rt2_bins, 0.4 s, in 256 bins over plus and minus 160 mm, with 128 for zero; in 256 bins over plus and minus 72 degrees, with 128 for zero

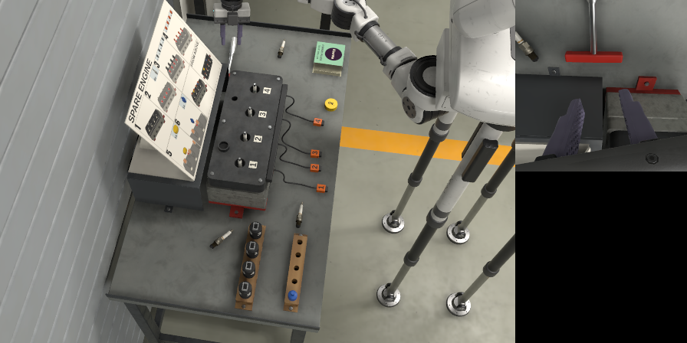R 826 -277 160, -1 33 -95, -96 -26 -8, 40. Base. Camera 530 1017 1681, 8 -48 -87, -99 -16 0

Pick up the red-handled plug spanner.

0 135 116 74 130 135 110 163 128 128 128
